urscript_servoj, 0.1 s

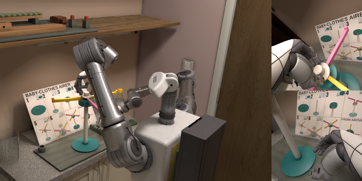R joints 76 86 -87 119 -93 18 -119, 533 -166 100, -6 66 -75, 100 10 0, 46, tips 14 20 134, 26 81 135, 7 82 135, -11 44 71. L joints 145 29 -115 80 -65 81 -81, 562 -57 329, 0 0 -100, -81 -58 0, 36, tips 14 -24 134, 25 -76 135, 7 -77 135, -11 -44 71. Torso joints 637. Base. Camera -482 1005 922, 53 -77 -36, -80 -59 8
servoj([1.3315, 1.4989, -1.5131, 2.0842, -1.6162, 0.3126, -2.0765]) # right
rq_move(143) # right
set_thumb([0.014, 0.020, 0.134]) # right
set_index([0.026, 0.081, 0.135]) # right
set_middle([0.007, 0.082, 0.135]) # right
set_ring([-0.011, 0.044, 0.071]) # right
servoj([2.5244, 0.4994, -2.0084, 1.3988, -1.1269, 1.4196, -1.4105]) # left
rq_move(167) # left
set_thumb([0.014, -0.024, 0.134]) # left
set_index([0.025, -0.076, 0.135]) # left
set_middle([0.007, -0.077, 0.135]) # left
set_ring([-0.011, -0.044, 0.071]) # left
set_torso([0.637])
set_base([0.000, 0.000, 0.0000])

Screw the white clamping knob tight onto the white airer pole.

servoj([1.3309, 1.4972, -1.5133, 2.0843, -1.6220, 0.3123, -2.0712]) # right
rq_move(142) # right
set_index([0.026, 0.082, 0.135]) # right
rq_move(188) # left
set_thumb([0.015, -0.029, 0.134]) # left
set_index([0.025, -0.074, 0.135]) # left
set_middle([0.007, -0.072, 0.135]) # left
set_base([0.000, 0.000, -0.0002])
